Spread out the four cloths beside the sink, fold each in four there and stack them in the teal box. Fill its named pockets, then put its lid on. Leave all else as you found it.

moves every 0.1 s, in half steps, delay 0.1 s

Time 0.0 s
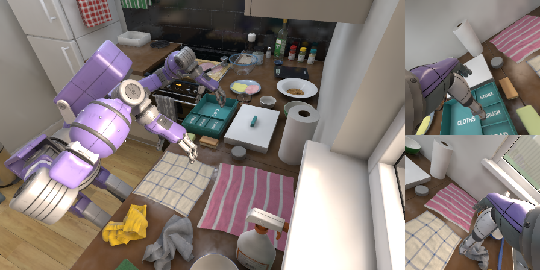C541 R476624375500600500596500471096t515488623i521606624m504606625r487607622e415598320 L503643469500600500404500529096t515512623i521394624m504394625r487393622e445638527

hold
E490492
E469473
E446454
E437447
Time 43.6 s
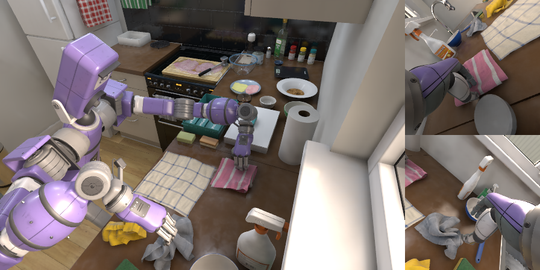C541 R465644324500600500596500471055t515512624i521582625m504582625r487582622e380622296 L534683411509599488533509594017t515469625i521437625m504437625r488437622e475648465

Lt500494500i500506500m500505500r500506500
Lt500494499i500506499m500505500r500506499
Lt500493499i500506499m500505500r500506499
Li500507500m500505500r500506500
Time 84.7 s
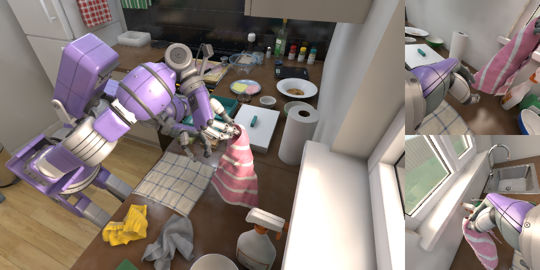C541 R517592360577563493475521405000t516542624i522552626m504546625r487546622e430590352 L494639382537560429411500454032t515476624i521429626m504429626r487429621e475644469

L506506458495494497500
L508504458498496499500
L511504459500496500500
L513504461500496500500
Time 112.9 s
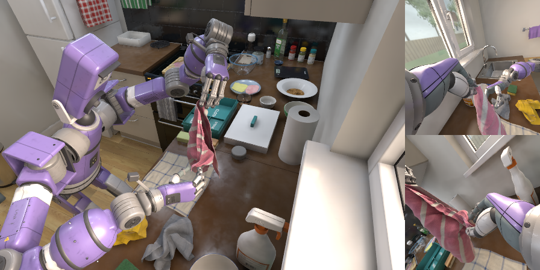C541 R488637366528526592596500471020t515530625i521566626m504564625r488565621e385640296 L499588387470587461478534592000t513458624i521451625m505450626r487453621e471610457

Rt500506500i500494500m500495500r500496500
Rt500505500i500494500m500495500r500496500
Rt500506500i500494500m500494500r500495500
Rt500506500i500494500m500495500
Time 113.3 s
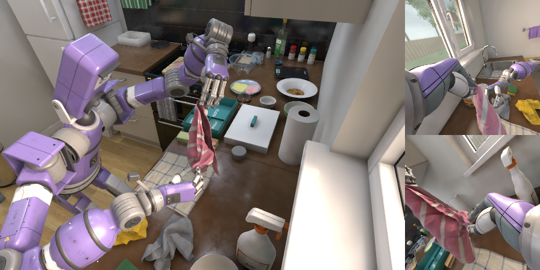C541 R488637366528526592596500471008t515536625i521559626m504558626r488561621e385640296 L499588387470587461478534592000t513458624i521451625m505450626r487453621e471610457

Rt500506500i500494500m500494500r500495500
Rt500507499i500493499m500494499r500495500
Ri500493499m500494500r500495500
Rt500507499i499493498m500495500r500495500
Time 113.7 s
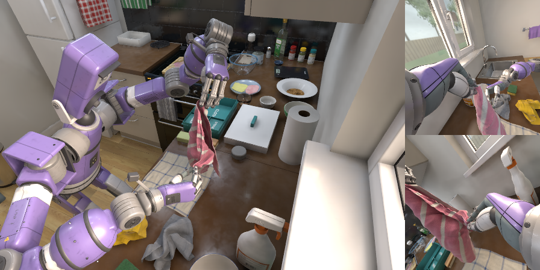C541 R488637366528526592596500471000t515541625i522553626m504550626r488554622e385640296 L499588387470587461478534592000t513458624i521451625m505450626r487453621e471610457

Rt501515494i498490496m500497498r500493500
Rt503531486i497481492m501492495
Rt506542477i497474487m501489493
hold
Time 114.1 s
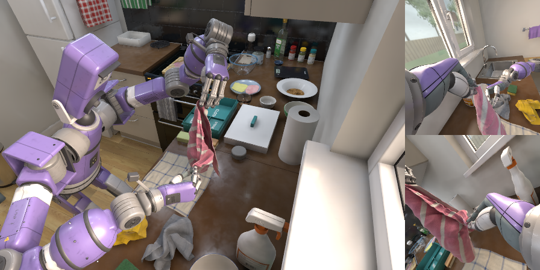C541 R488637366528526592596500471000t514544624i522552626m504548624r488548622e385640296 L499588387470587461478534592000t513458624i521451625m505450626r487453621e471610457

hold
hold
hold
Rt505536479
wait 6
Rt505532482i496476489m498492495r499502500
Rt502512493i498495497m498505499r499512501
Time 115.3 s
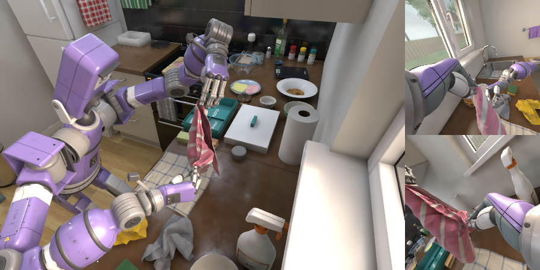C541 R488637366528526592596500471000t515547624i523553627m507548624r488547622e385640296 L499588387470587461478534592000t513458624i521451625m505450626r487453621e471610457

Rt501484500i499513499m500521501r499521501
Rt501472501i499520500m500527502r500522500
Rt502468502i498520499m500520502r501513499
Rt500481500i499513499m499511500r501510499
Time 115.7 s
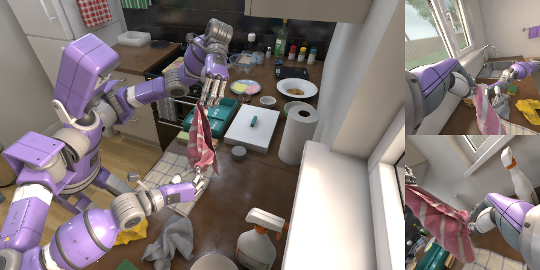C541 R488637366528526592596500471014t515536624i522564626m505565625r487566622e385640296 L499588387470587461478534592000t513458624i521451625m505450626r487453621e471610457

Rt500494500i500505499
Ri501501500m500502500
hold
Rt500501500i500499500
